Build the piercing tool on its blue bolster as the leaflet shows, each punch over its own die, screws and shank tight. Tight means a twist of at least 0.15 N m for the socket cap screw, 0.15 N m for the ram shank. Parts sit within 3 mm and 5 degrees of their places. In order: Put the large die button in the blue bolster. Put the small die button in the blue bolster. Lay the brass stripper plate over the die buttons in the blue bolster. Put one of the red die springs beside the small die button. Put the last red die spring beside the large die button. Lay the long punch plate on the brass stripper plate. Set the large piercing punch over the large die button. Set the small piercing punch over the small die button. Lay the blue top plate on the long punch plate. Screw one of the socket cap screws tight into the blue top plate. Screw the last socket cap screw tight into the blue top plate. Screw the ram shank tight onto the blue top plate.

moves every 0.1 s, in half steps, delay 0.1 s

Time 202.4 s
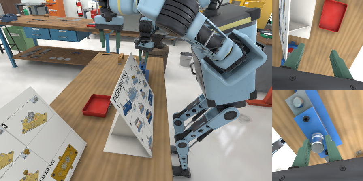C534 R516599488500600500408500540032e538552563 L473556424500600500401500512057e529514373

hold
hold
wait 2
R500500500500546500500
R500500500500594500500
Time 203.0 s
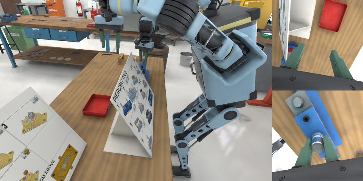C534 R516599488500600500415500552024e538552563 L473556424500600500401500512057e529514373

R500500500500608500500e500492500
R498500501500610500500
R498500501499610498500
R498500501499610498500
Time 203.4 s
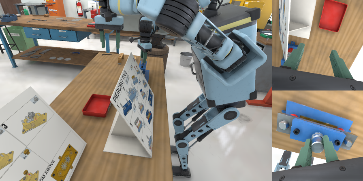C534 R516599487500600500480500598024e538551563 L473556424500600500401500512057e529514373

R500500500500610500500
R500500500500610500500e502492501
R500500500498610501500
R498500501497610499500
